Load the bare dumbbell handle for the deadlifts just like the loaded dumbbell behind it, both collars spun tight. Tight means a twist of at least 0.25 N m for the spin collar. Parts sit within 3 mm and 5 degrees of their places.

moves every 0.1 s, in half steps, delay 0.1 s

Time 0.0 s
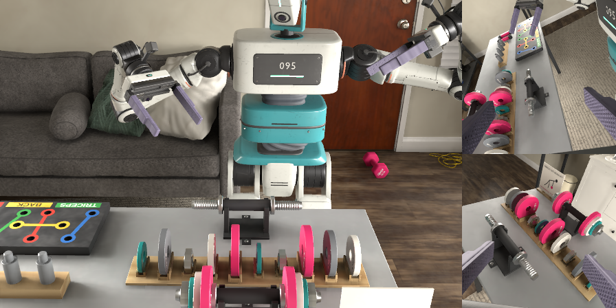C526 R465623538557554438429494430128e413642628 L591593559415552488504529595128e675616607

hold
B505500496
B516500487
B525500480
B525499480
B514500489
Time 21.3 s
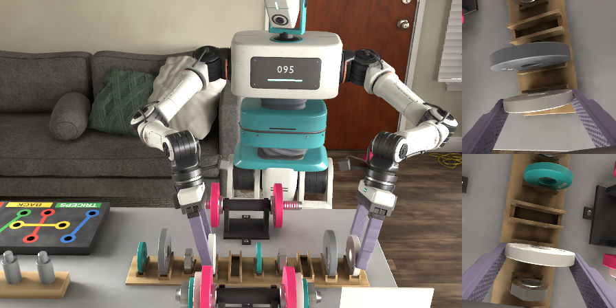C526 R486680478524592470498469405091e442633566 L570680476475593472502530595091e635629552

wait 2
R500488500 L500490500
R499472502 L499478502
R496446513 L498454506
R490428535 L497434518
R474434561501500498500 L490428541499500502500
R459450582502498499500 L484438562
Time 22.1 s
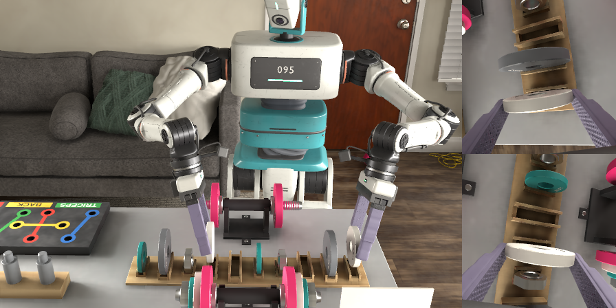C526 R485671481523592470498470405091e439630567 L569672478476593472502529596091e636626551

R450462592504498499500 L475464578502500501500
R449466594504500499500 L468488587504500501500
R450468592504500499500e443498567 L465504590506500502500
R452472592504500499500 L465508590
R454492591506500500500 L465510590504500499500
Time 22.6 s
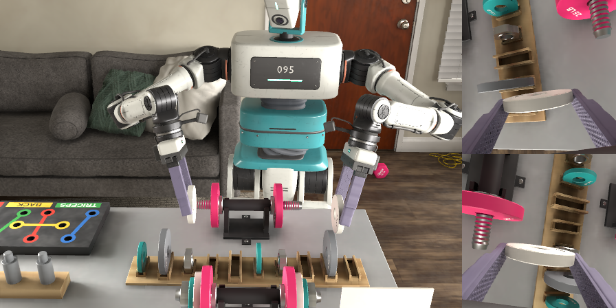C526 R472660504524593472498472404091e421628583 L562665498475593473501528596091e640625553

R461518584506500500500 L466514588
R481548559 L466522571504502501500
R500566529502500499500 L472530552504502501500
R506556508 L481526530504500501500
R504534501502500499500 L488520513
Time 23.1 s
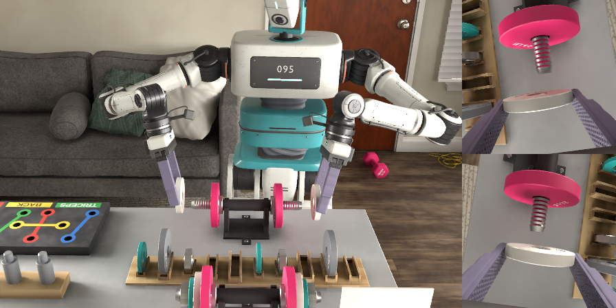C526 R464668522524594475498475403091e412629600 L553671519476594476502525597091e639629554

R502512501
L499500502
hold
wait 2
R508496500 L493496502
R518496501498500501500 L483496501
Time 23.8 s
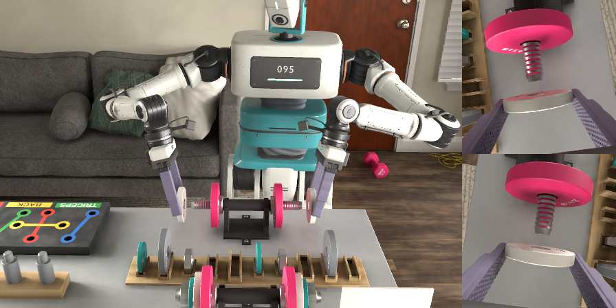C526 R465673522524594477498476403091e412630600 L551674520475594477502524597091e638631554

R527496502 L475496501
R531496501 L470496502
R535496500 L466496501
R539496501 L462494501
R544496500 L455494503
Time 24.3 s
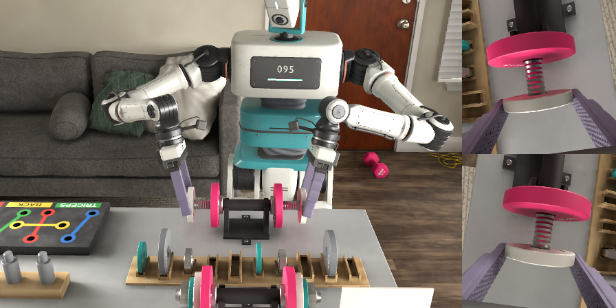C526 R472673522523594476498476403091e414632596 L545674520476594477502524597091e632632551

R546496499 L453496503
R538496499 L462496501
R527496502 L477496501
L489496503
R504496501
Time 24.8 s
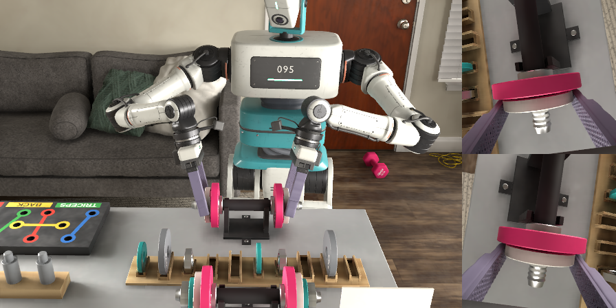C526 R483674522523594476498476403091e419635590 L534674521476594477502524597091e622632547

R502496501
hold
R502500499500500500522 L499498502502500501522
hold
R502498501
hold
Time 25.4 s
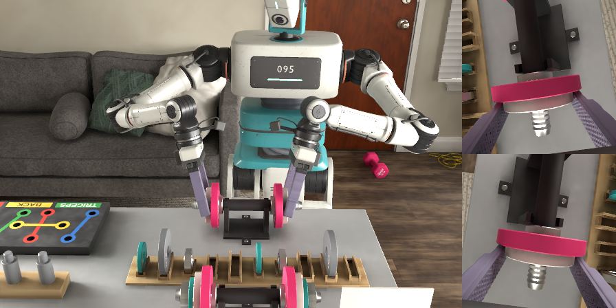C526 R483674522523594476498476403091e419635590 L534674521476594478502523597094e621632547

hold
hold
L500502500
hold
R501500502 L500500500
